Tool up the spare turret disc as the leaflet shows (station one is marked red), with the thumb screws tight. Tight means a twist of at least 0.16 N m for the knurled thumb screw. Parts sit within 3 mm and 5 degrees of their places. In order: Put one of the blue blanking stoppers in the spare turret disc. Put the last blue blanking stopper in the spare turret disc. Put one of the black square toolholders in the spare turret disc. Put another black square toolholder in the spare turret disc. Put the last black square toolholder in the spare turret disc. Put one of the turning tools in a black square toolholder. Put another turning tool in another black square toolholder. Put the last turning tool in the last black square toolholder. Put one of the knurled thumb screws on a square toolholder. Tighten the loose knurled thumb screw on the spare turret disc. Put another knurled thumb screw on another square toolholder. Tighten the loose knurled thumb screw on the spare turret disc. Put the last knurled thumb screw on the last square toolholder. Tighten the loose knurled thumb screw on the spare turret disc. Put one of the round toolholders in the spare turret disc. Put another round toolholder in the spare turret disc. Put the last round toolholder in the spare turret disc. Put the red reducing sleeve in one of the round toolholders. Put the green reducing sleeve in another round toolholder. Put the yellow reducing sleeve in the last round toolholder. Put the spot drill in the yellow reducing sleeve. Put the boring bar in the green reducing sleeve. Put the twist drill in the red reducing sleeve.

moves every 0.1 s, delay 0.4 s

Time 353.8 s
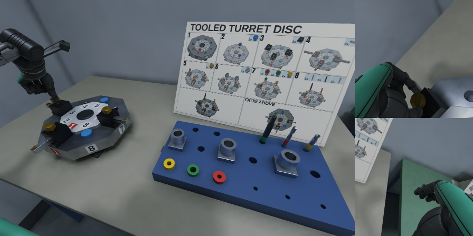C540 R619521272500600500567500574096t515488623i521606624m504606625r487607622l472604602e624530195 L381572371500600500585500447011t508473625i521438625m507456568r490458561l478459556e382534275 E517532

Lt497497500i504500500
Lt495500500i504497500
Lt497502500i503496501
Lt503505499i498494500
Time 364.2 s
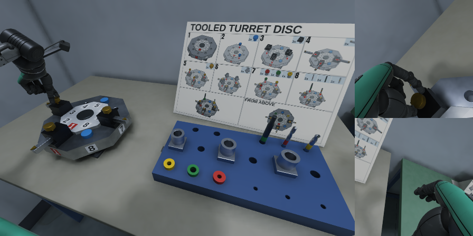C540 R619521272500600500567500574096t515488623i521606624m504606625r487607622l472604602e625530195 L381572371500600500585500447007t498469625i532441626m507456568r490458561l478459556e382534275 E517532

Lt508497499i493503499
Lt503490498i498510498
Lt502486498i501514498
Lt499486497i502513497
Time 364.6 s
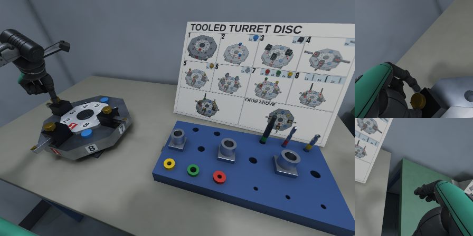C540 R619521272500600500567500574096t515488623i521606624m504606625r487607622l472604602e624530195 L381573371500600500585500447018t512477625i518433626m507456568r490458561l478459556e382534275 E517532

Lt498487497
Lt497486497i503512496
Lt497486497i504512496
Lt497484497i505513496
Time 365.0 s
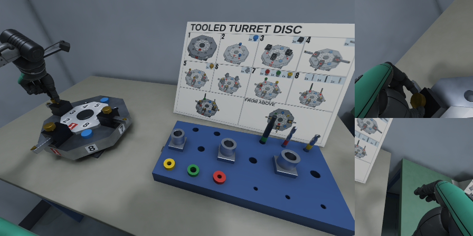C540 R619521272500600500567500574096t515488623i521606624m504606625r487607622l472604602e624530195 L381572371500600500585500447013t514474625i516437626m507456568r490458561l478459556e382534275 E517532

Lt497484497i504513496
Lt499483498i503513497
Lt500483498i501514497
Lt502483498
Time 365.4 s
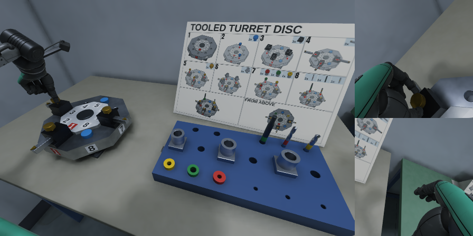C540 R619521272500600500567500574096t515488623i521606624m504606625r487607622l472604602e624530195 L381572371500600500585500447012t509473624i520438625m507456568r490458561l478459556e382534275 E517532

Lt497496500i503501500
Lt496499500i504498500
L499501500t496502500i504497500
Lt500503500i500495500
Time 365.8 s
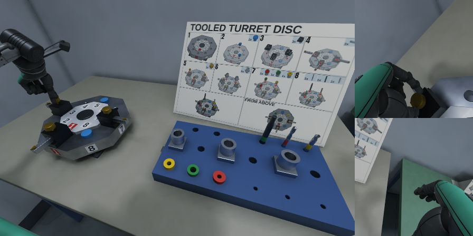C540 R619521272500600500567500574096t515488623i521606624m504606625r487607622l472604602e624530195 L381572371500600500585500447005t502469625i527442626m507456568r490458561l478459556e382534275 E517532

Lt507507500i493493500
Lt514508500i488492500
Lt515506500i487494500
Lt510500499i491500499
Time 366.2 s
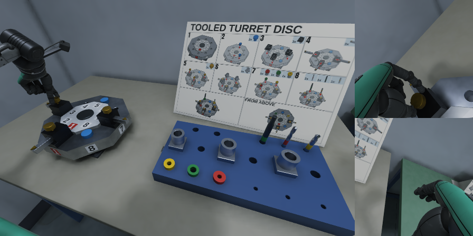C540 R619521272500600500567500574096t515488623i521606624m504606625r487607622l472604602e625530195 L381573371500600500585500447007t498470625i531439626m507456568r490458561l478459556e382534275 E517532

Lt505492498i496508498
Lt502487497i500514497
Lt499486497i502514497
hold
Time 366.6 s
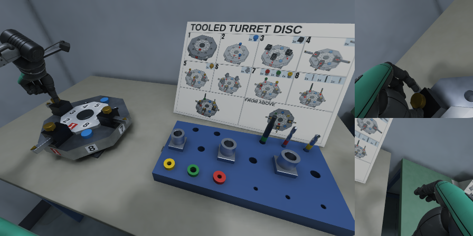C540 R619521272500600500567500574096t515488623i521606624m504606625r487607622l472604602e624530195 L381573371500600500585500447018t514477625i516432626m507456568r490458561l478459556e382534275 E517532

Lt498486497i503512497
Lt497486498i503512497
Lt497485497i504512496
Lt497484497i504513496
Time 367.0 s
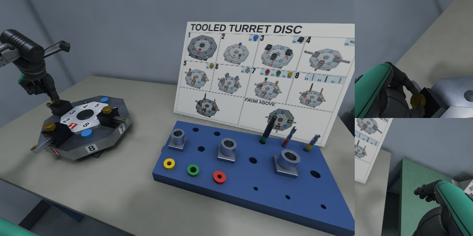C540 R619521272500600500567500574096t515488623i521606624m504606625r487607622l472604602e624530195 L381573371500600500585500447013t514474624i516437625m507456568r490458561l478459556e382534275 E517532

Lt498483497i504514496
Lt499483498
Lt501483498i500513497
Lt497495500i503502500
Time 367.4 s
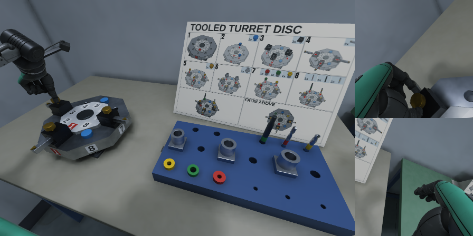C540 R619521272500600500567500574096t515488623i521606624m504606625r487607622l472604602e624530195 L381573371500600500585500447011t508473625i521438625m507456568r490458561l478459556e382534275 E517532

Lt496498500i504500500
Lt495500500i505498500
Lt498502500i502497500
Lt505505500i497494500
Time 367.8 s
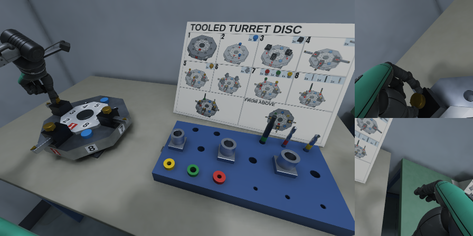C540 R619521272500600500567500574096t515488623i521606624m504606625r487607622l472604602e624530195 L381572371500600500585500447006t501469625i527442626m507456568r490458561l478459556e382534275 E517532

Lt512507500i490492500
Lt515507500i486493500
Lt512503499i488498500
Lt507496499i494505499
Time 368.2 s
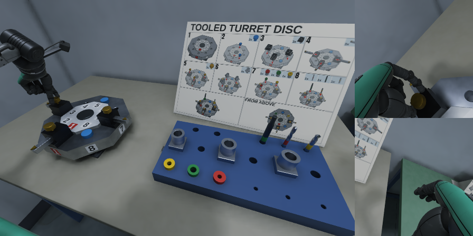C540 R619521272500600500567500574096t515488623i521606624m504606625r487607622l472604602e625530195 L381573371500600500585500447009t499471625i530438626m507456568r490458561l478459556e382534275 E517532

Lt503489498i499512498
Lt502485497i501514497
Lt499486497i502512497
Li503512497
